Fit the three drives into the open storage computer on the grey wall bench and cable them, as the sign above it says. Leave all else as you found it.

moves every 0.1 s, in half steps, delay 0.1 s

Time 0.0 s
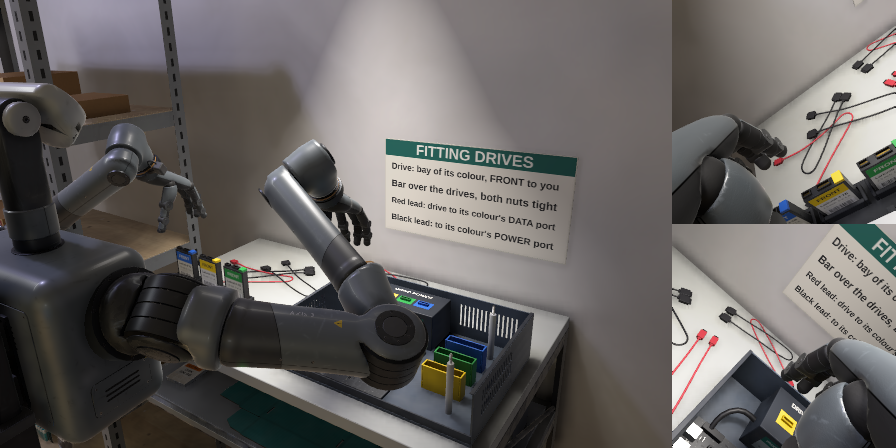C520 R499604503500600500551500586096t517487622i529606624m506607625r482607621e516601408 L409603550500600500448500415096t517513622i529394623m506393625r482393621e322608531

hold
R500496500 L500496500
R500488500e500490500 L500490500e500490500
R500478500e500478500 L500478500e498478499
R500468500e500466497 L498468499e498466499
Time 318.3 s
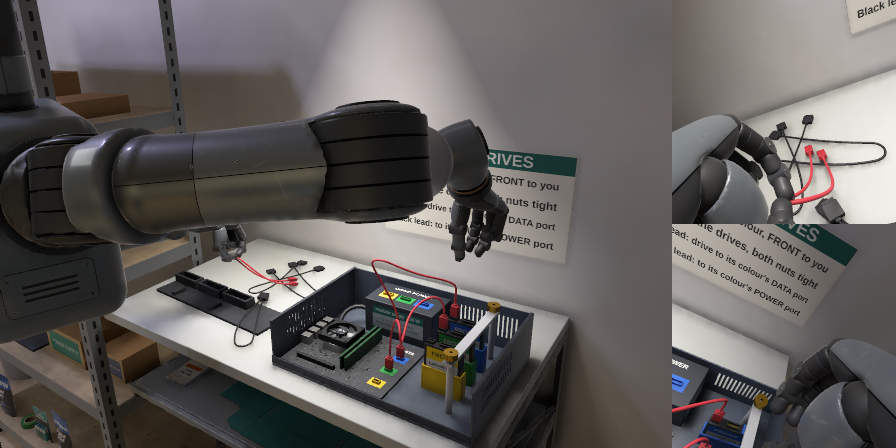C520 R554590463489599509572502569024t517526624i525567625m506567625r487540567e509526359 L439627548529595496460508409000t518462607i524450609m506456566r487458558e334598488

L522466527e523498538
L526458531498498499500e529496546
L532450536498498499500
L537446540500496500500
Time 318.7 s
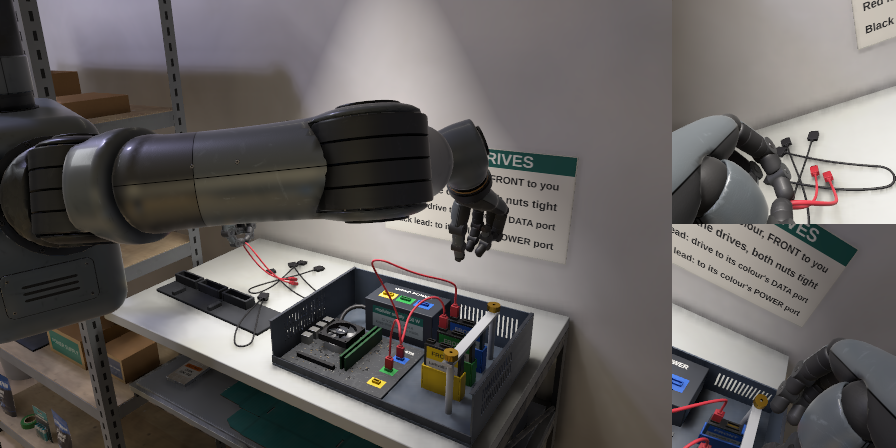C520 R554590463489599509572502569025t517526624i525568625m506568625r487540567e509526359 L444619554530595496462508408000t518462607i524450609m506456566r487458558e339598496

L540442542500496500500
L541440538
L543438529500496500500
L544438519
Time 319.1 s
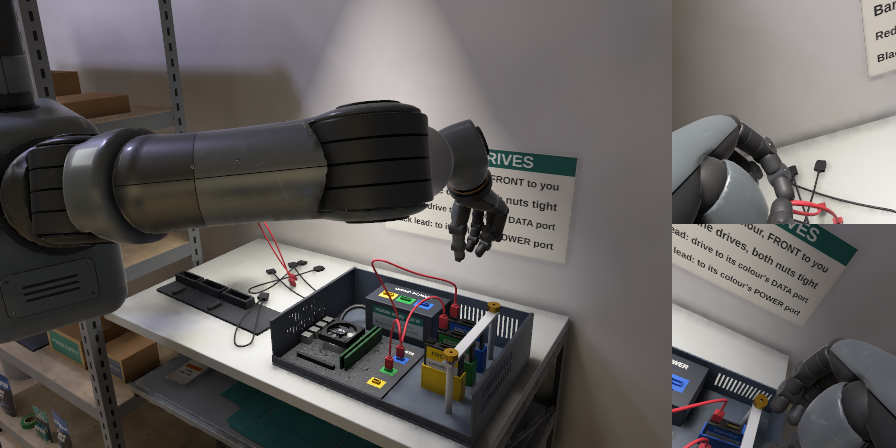C520 R554590463489599509572502569025t517526624i525568625m506568625r487540567e509526359 L454605563530595496464508407000t518462607i524450609m506456566r487458558e353596510

L543442503498496499500
R496498502 L540444490498496499500
R474486517500504503500 L537448476501496498500
R450474536502508504500 L533450468501496498500e538488520
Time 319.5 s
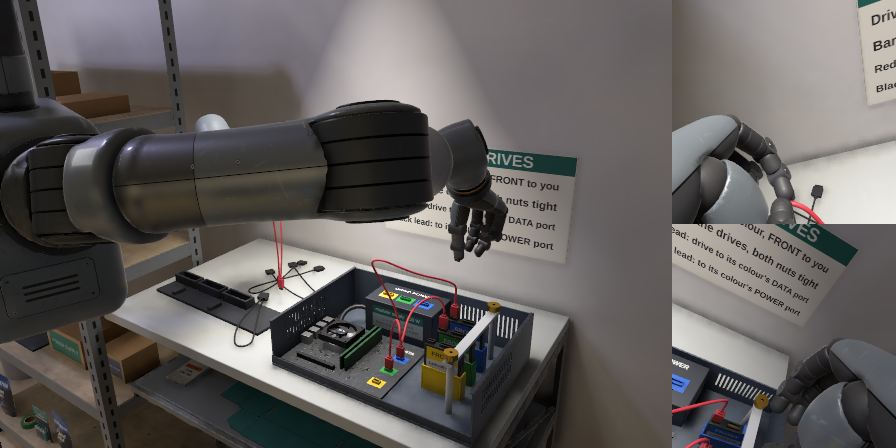C520 R552589465488599509573503568025t517526624i525568625m506568625r487540567e509526359 L463593562531595497467508406000t518462607i524450609m506456566r487458558e365594516

R434468552502512504500 L526458461498496499500e534490516
R427470563503514505500 L520466459498496499500
R427480572502514507500e510496553 L516476463
R431490577502514507500e509496563 L512482468500498500500
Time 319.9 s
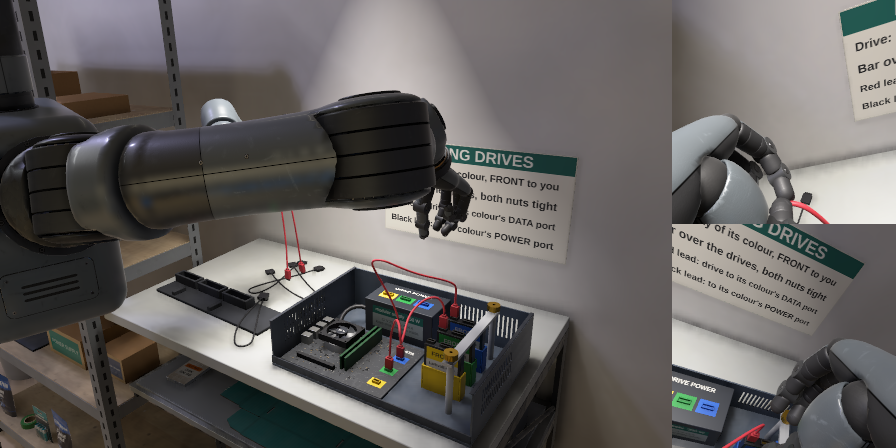C520 R539584476486598512579504562025t517526624i525568625m506568625r487540567e510525364 L468586554531595497470507405000t518462607i524450609m506456566r487458558e370593518

R434494580503514505500e507500572 L507488477
R435498581503514505500e504508575 L505494485
R434500583505514507500e500510579
R437500583505514507500e495508583
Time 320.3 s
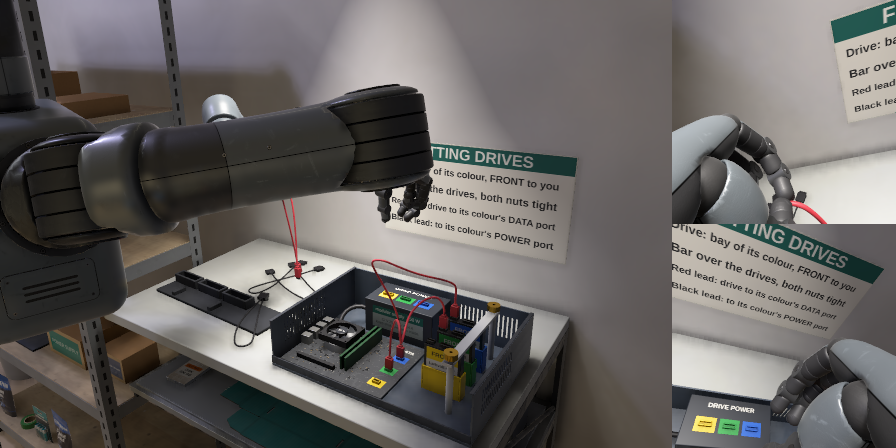C520 R525583493482597515584507553025t517526624i525568625m506568625r487540567e512525379 L469584550531595498470508405000t518462607i524450609m506456566r487458558e373593519

R437502583503514505500e489510586 L498500499
R435508581503514505500e484512586
R435522576505516507500e479518582
R437538567505516507500e476526577
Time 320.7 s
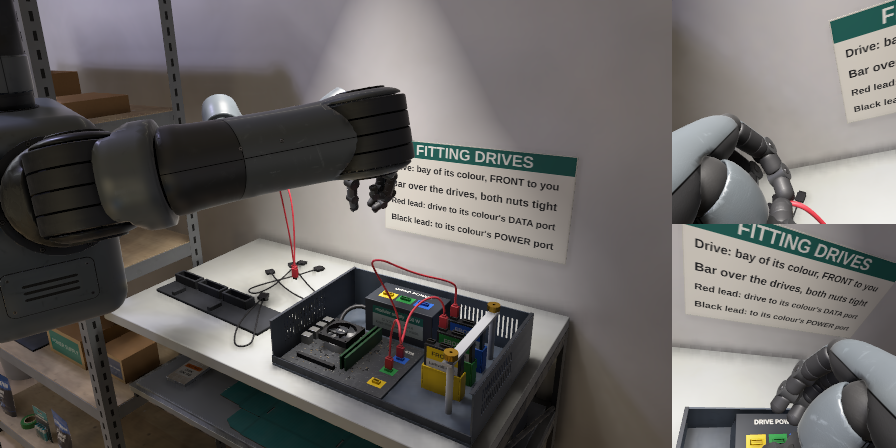C520 R511584511480596520589510544025t517526624i525568625m506568625r487540567e510527398 L469584550531595498470507405000t518462607i524450609m506456566r487458558e373593518

R438556557505518507500e475532566
R443568548505518507500
R448578542503516508500
R452584538505514507500
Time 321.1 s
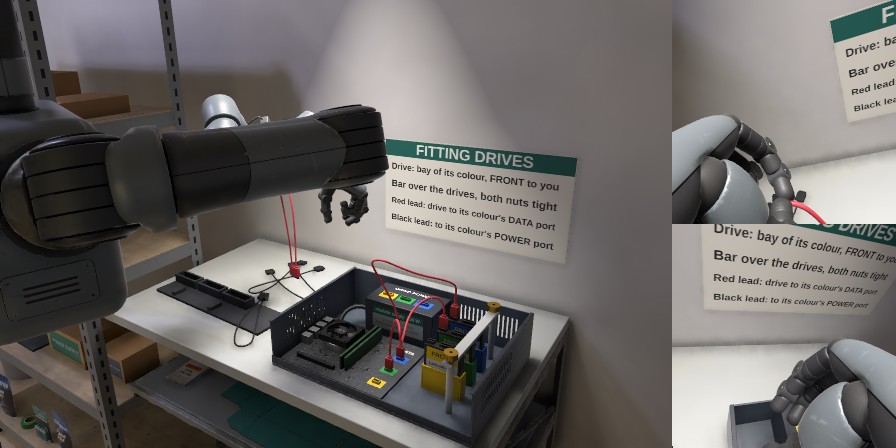C520 R498597524477594525594514532025t517526624i525568625m506568625r487540567e504534413 L469584550531595498470507405000t518462607i524450609m506456566r487458558e373593519

R454590532505514507500
R460590528503512505500e463552542
R461590527503510503500e459548541
R462586525503510503500e457548534 L500500500
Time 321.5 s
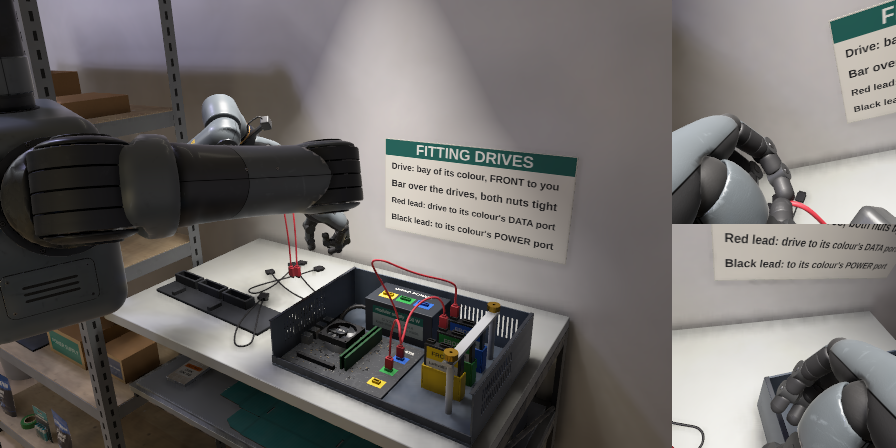C520 R489616531475592529596518523025t517526624i525568625m506568625r487540567e497546423 L469584550531595498470507405000t518462607i524450609m506456566r487458558e373593519

R469574521503508503500e461542530
R478552516503506503500e470532519
R489528506
hold
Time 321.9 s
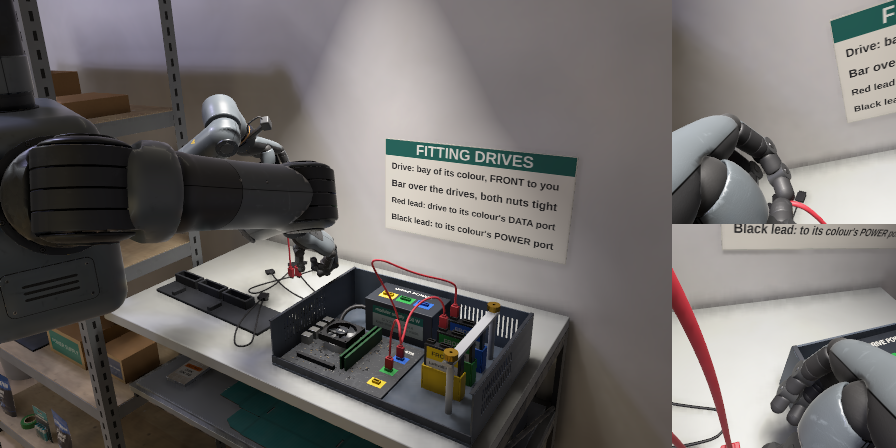C520 R483630535475591532596520518025t517526624i525568625m506568625r487540567e489555429 L469584550531595498470507405000t518462607i524450609m506456566r487458558e373593518

hold
hold
hold
hold
R485500514498492499500
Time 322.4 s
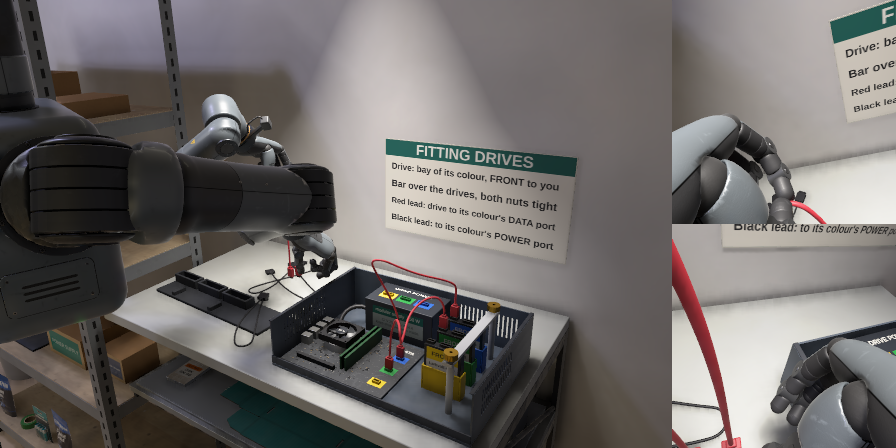C520 R482631535475591532596520518025t517526624i525568625m506568625r487540567e488556430 L469584550531595498470507405000t518462607i524450609m506456566r487458558e373593518

R469500526497486500500
R465500528497486500500
R469500524498488499500
R483498514498492499500
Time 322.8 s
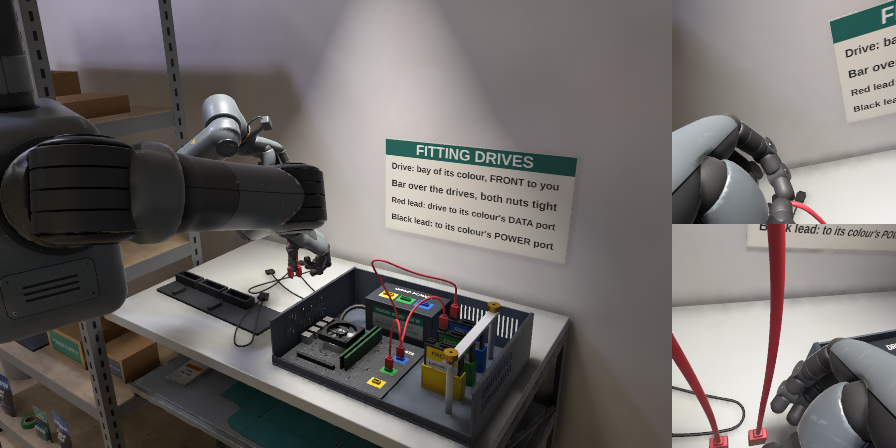C520 R478631540473592529595520525026t517526624i525568625m506568625r487540567e484556433 L469584550531595498470507405000t518462607i524450609m506456566r487458558e373593518

hold
hold
hold
hold
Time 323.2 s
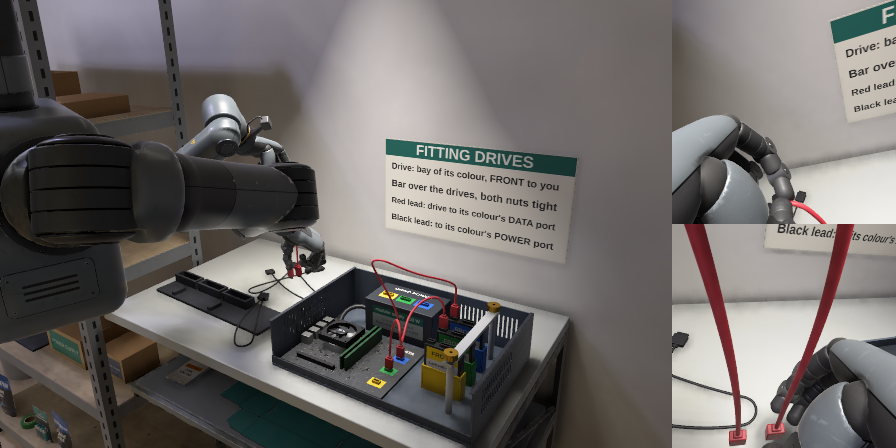C520 R475630541472592527594520529026t517526624i525568625m506568625r487540567e482556435 L469584550531595498470507405000t518462607i524450609m506456566r487458558e373593518

hold
R498502499t500506500i499494500m500495500
R498502499503498500500
R500502500i499494500m500495500
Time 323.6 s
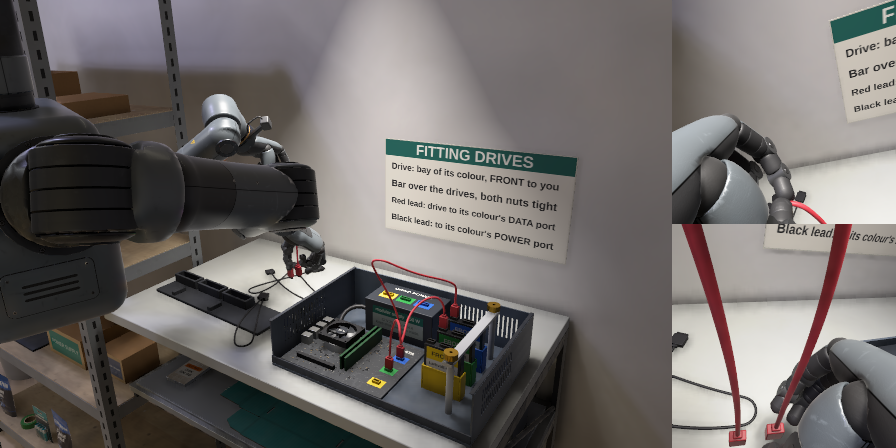C520 R475631541472592527594520529024t517527624i525567625m506567625r487540567e482556435 L469584550531595498470507405000t518462607i524450609m506456566r487458558e373593518

R501500498500500500500t500504500i499494500m500495500
R500500500t500504500i499494500m500495500
Rt500504500i499494500m500495500
Rt500504500i499493500m500495500
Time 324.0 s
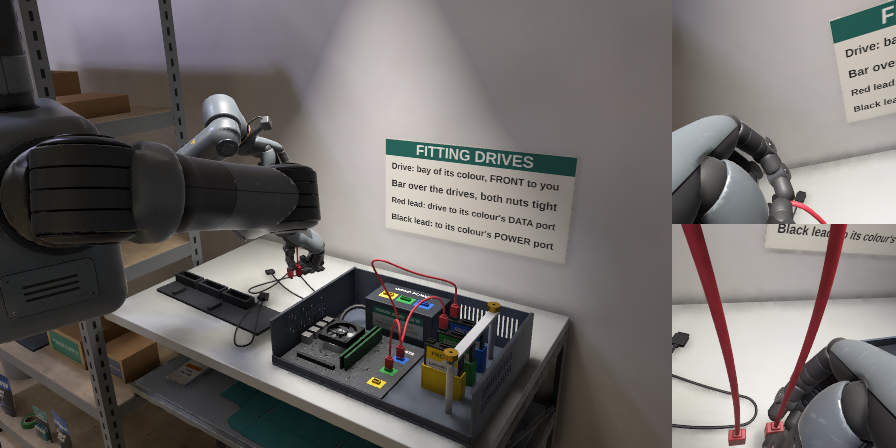C520 R475631541472592528594519529010t517533624i525559625m506560625r487540567e482557434 L469584550531595498470507405000t518462607i524450609m506456566r487458558e373593518

Rt500504500m500495500
Rt500499500i500498499m500495500
Rt501508497i499492497m500497498
Rt503525490i499484494m500491494r500500497
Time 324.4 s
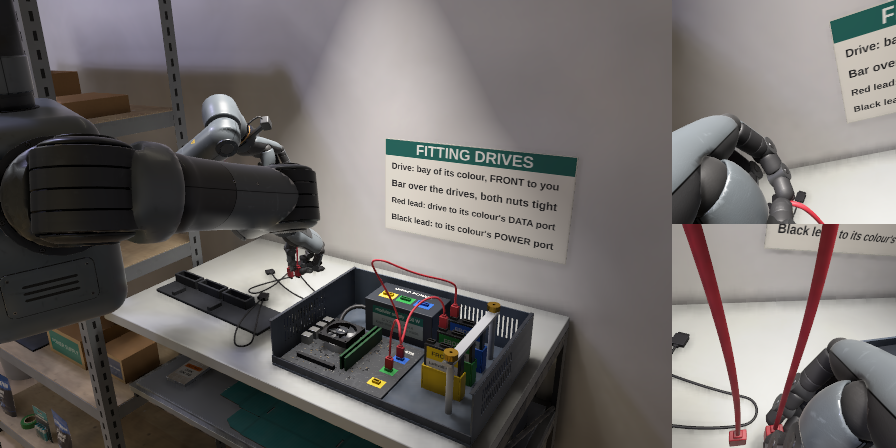C520 R475631541472592528594519529004t516534624i524555626m506554625r487540567e482557434 L469584550531595498470507405000t518462607i524450609m506456566r487458558e373593518

Rt506539480i498478490m500485490
Rt507541476i498474487m500484490r500500497
Rt507536480i498474488m500489494r500500497
Rt507532483i498475489m500492496r500500497
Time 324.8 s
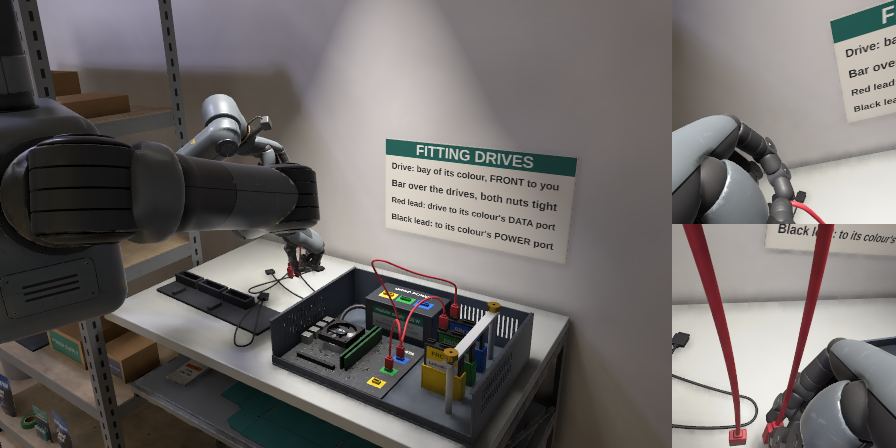C520 R475631541472592528594519529000t515540622i524556626m506547620r487540564e482557434 L469584550531595498470507405000t518462607i524450609m506456566r487458558e373593518

R510498488t507532483m500491495r500500497 L500498500500504500500
R531494464t507533483i498473489m500490495r500500497e543486468 L500498500500512500500
R553484448500502500500e559478456 L500500500500522500500
R570468447500506497500t507535481i498472487m500489494r500501497e559474450 L501498498500528500500
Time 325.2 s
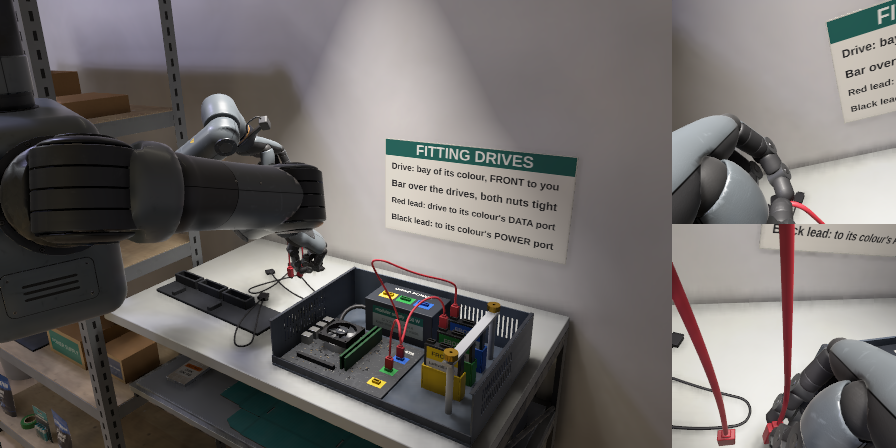C520 R478630538473592528594519529000t515541622i524556627m506547621r487540560e486555431 L469584550531595496467507406000t518462607i524450609m506456566r487458558e372593519

R574450463502512494500t508540476i498470485m500488492e545472460 L500498500498530499500
R570434489502518491500m500488492e524464481 L500498503498532499500
R560420504501522490500r500501499e509460502 L499498504500532500500
R545410509502522489500e503456505 L499500504500530500500
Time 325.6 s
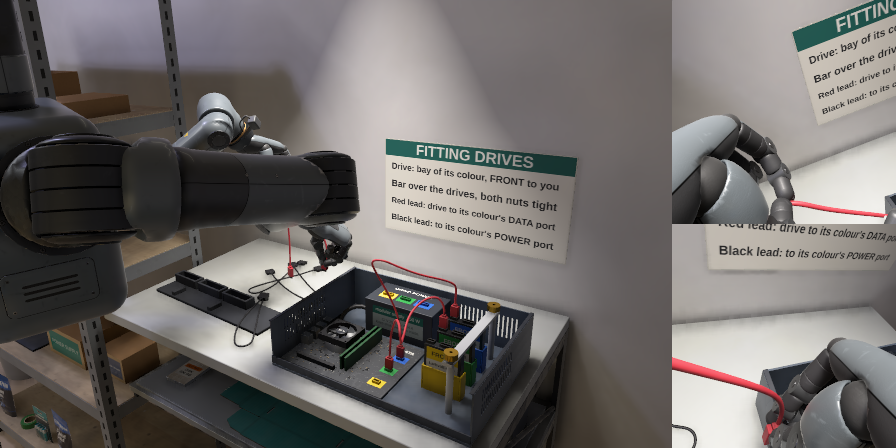C520 R493620530479593531597515521000t514540622i524555626m506546621r487541558e496549423 L469584550530595489447507416000t518462607i524450609m506456566r487458558e368592519

R525402508504520490500e501454508 L500500500500526500500
R506396505502518491500e496454510 L501500498500520500500
R492392503502518491500e493450515 L501500498500514500500
R485394505502518491500e487448515 L500498500
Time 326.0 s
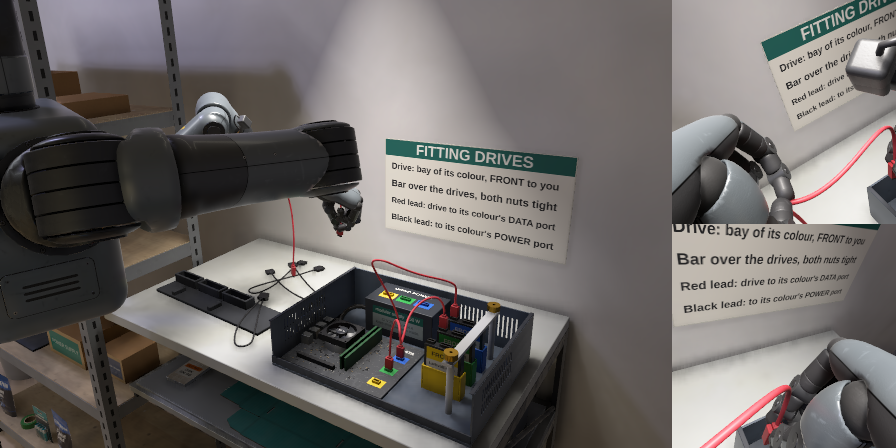C520 R500600532491593535600507507000t514540622i524555626m506546621r487542557e496539425 L469584550527595484431507428000t518462607i524450609m506456566r487458558e367591520

R482396506502516491500
R483398504499516492500
R487406502501516493500
R490426502501512493500
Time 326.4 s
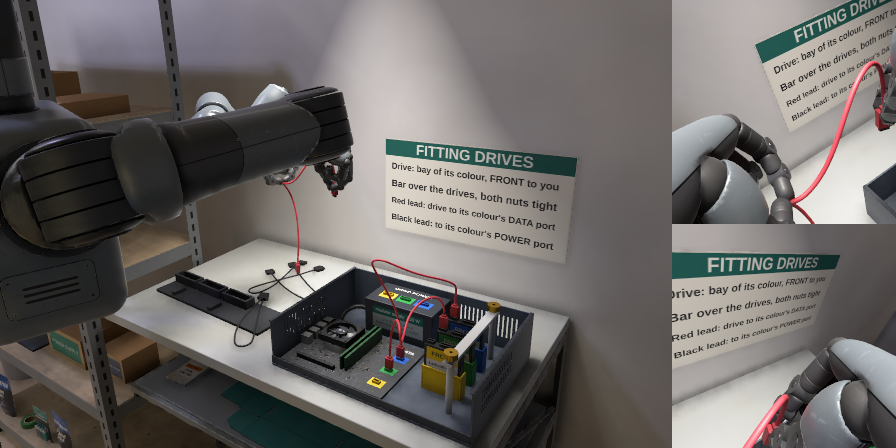C520 R498577533501593537600501494000t514540622i524555626m506546621r487542557e493529428 L469584550526595483429507430000t518462607i524450609m506456566r487458558e367591521

R493452502501508496500e485472511
R497478500
hold
hold
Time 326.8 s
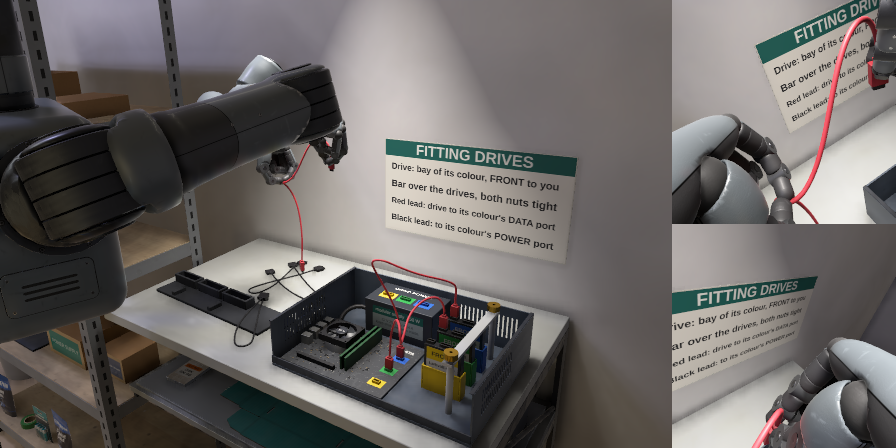C520 R496565534507593537599498487000t514540622i524555626m506546621r487542557e490523430 L469583550527595483429507430000t518462607i524450609m506456566r487458558e367590520

hold
R500500500
hold
Lt500496499i500503499
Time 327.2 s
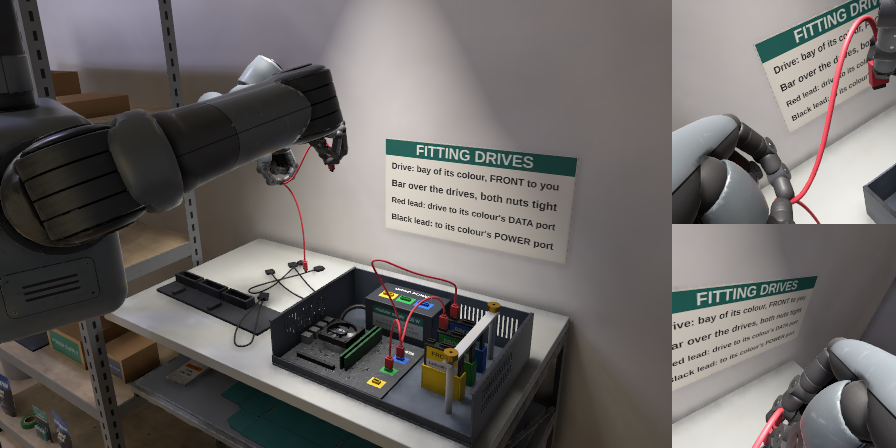C520 R496566534507593537599498487000t514540622i524555626m506546621r487542557e490523430 L469584550526595483429507430000t518462607i524450609m506456566r487458558e367590520

Lt500502505i500494508m500501508
Lt498521515i502472517m500499528r500500502
Lt496536516i504452515m500471553r500501505
Lt500543510i504456507m500446550r500501505
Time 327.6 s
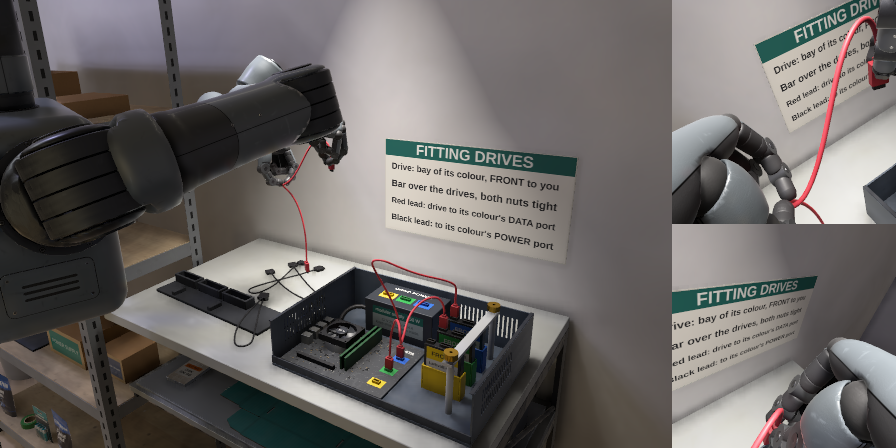C520 R496566534507593537599498487000t514540622i524555626m506546621r487542557e490523430 L469584550526595483429507430000t517466614i525442618m506458575r487458558e367590520

Lt502531502i503473499m500444530r500500506
Lt502519497r500501505
Li501494498m500482499
Lm500491499
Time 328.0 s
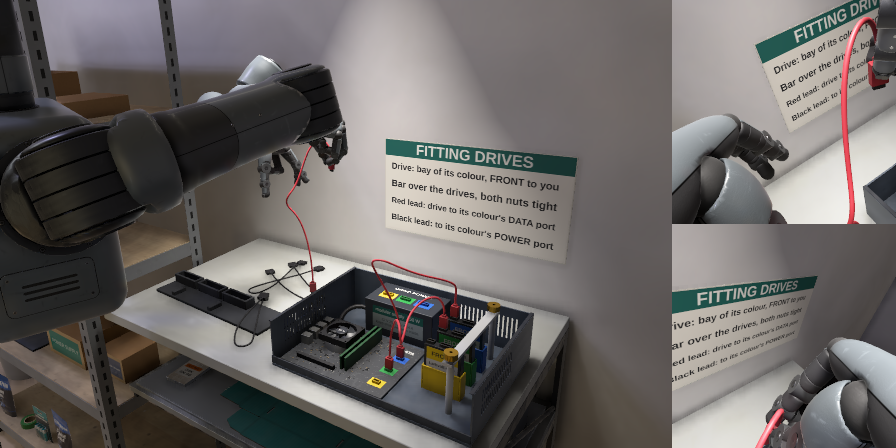C520 R496566534507593537599498488000t514540622i524555626m506546621r487542557e490523430 L469584550526595483429507430092t517508623i529398625m506402625r487459565e367590520

hold
Lt500499500i500501500m500501500
L497516503497496500500t500494502i499506501m500509500
L496536507496492502500t500489501i499510500m500512500
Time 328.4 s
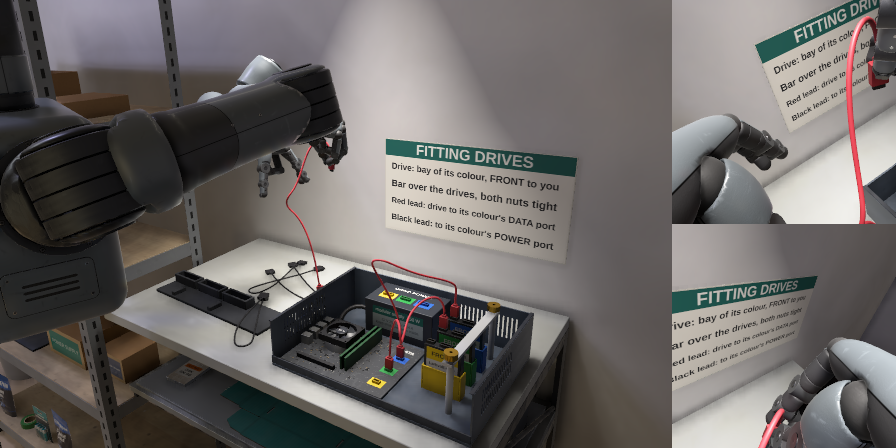C520 R496566534507593537599498488000t514540622i524555626m506546621r487542557e490523430 L469584550526595483429507430096t517512622i529397624m506394624r487460567e367590520

L498550511495490503500t500485501i499509499m500512500
L500554513492488503500t500487500m500512500
L500560513490486502500t500489500i499506499m500512500
L501564511492486503500t500488500i499510500m500512500
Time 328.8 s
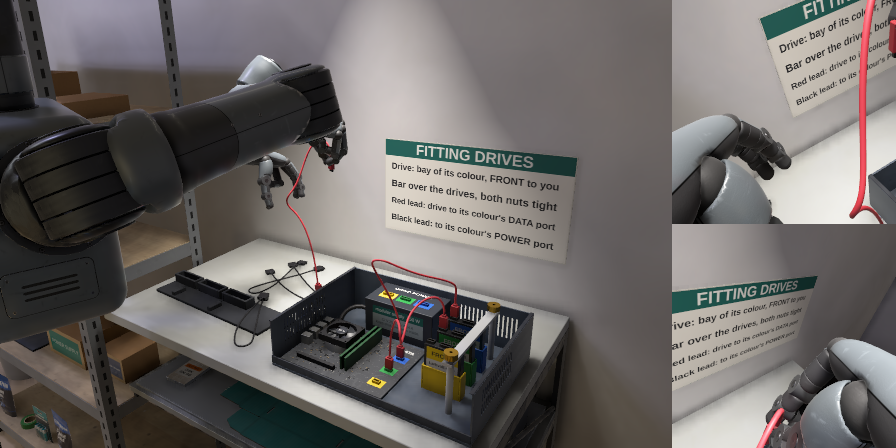C520 R496566534507593537599498488000t514540622i524555626m506546621r487542557e490523430 L469593552526595480434502424072t517497624i528409625m506409624r487460567e365593517

L505566507492486503500t500488500i499512500m500512500
L508566507492486503500t500489500i499512500m500512500
L510564504492486503500t500490500i499512500m500512500
L513564503492486503500t500491500i499510500m500505500
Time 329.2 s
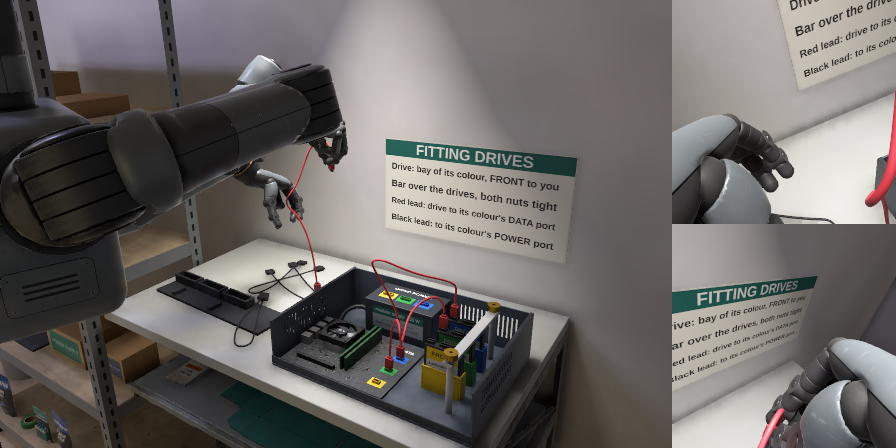C520 R496566534507593537599498488000t514540622i524555626m506546621r487542557e490523430 L470607554526594477443495418045t517484624i526422625m506424625r487460567e366596513

L516564500492486503500t500496500i499506500m500504500
L517564499492486503500t500497500i500503500m500502500
L518562497493486502500t500500499m500501500
L520560499493486502500t500495499i500503499m500503499r500500498
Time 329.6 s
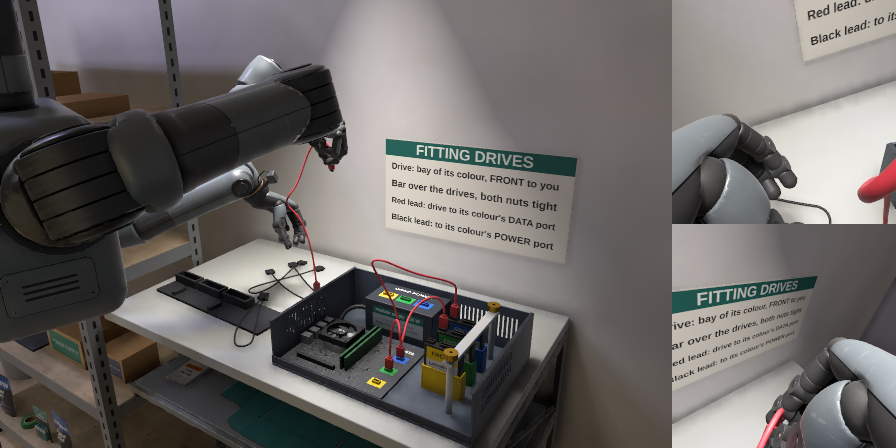C520 R496566534507593537599498487000t514540622i524555626m506546621r487542557e490523430 L473623554526593473453487413029t517477624i525431625m506431625r487460567e370600509

L520554496493486502500t500498500i500501500m500501500r500499500
L518548494493488502500t500497500i500502500m500502500r500500499
L515542497495490503500t500501500i500499500m500499500
L513534498496492502500t500501500i500499500m500499500r500500501
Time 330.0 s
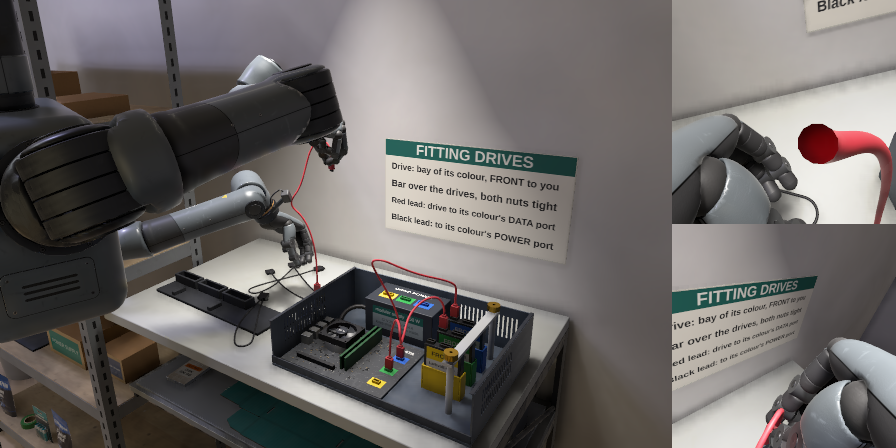C520 R496566534507593537599498487000t514540622i524555626m506546621r487542557e490523430 L477633553527592471461483410025t517474623i525433625m506433624r487460566e374602506

L507522498r500500501
hold
hold
hold
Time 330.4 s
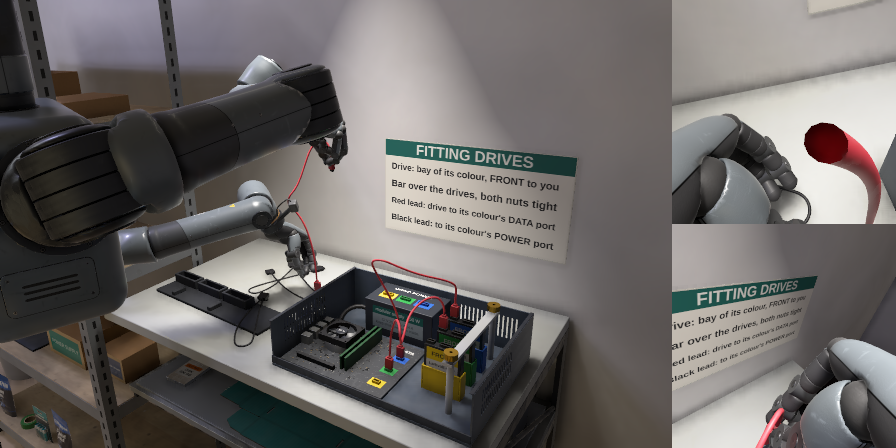C520 R496566534507593537599498488000t514540622i524555626m506546621r487542557e490523430 L479638553527591470464480409026t517475623i525432625m506432624r487460567e376603505

L500500500
hold
hold
hold
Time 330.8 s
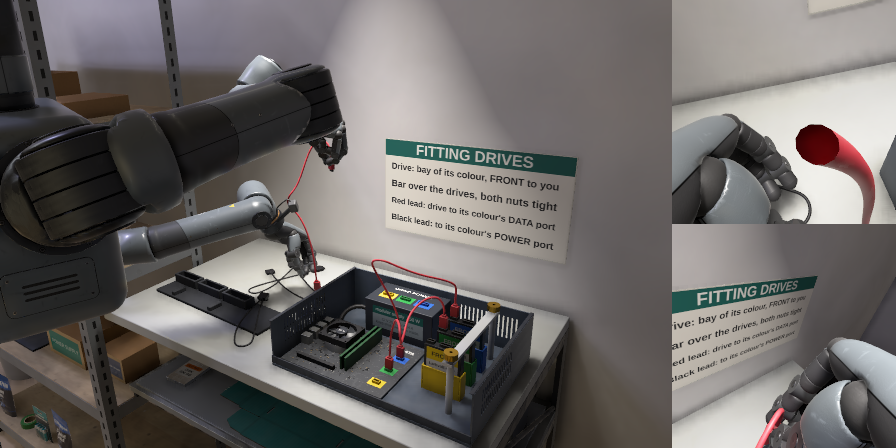C520 R496566534507593537599498488000t514540622i524555626m506546621r487542557e490523430 L479638553527591470464481409026t517475623i525432625m506432624r487460567e376603505

hold
L499502486498484499500
L499506473498468499500
L499508465498462499500
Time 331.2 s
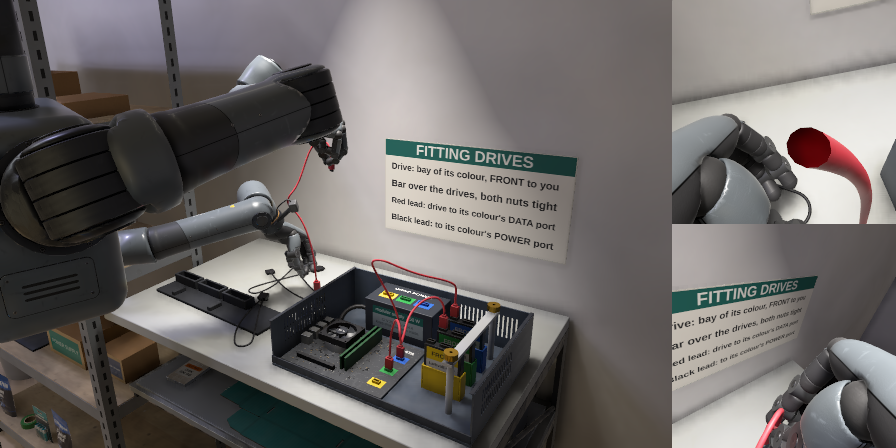C520 R496566534507593537599498488000t514540622i524555626m506546621r487542557e490523430 L479638552529591471468480407026t517475623i525432625m506432624r487460567e376604504

L502506464498462499500e509518463
L502508464498460499500e511516462
L506506466500462500500
L523504467500474500500
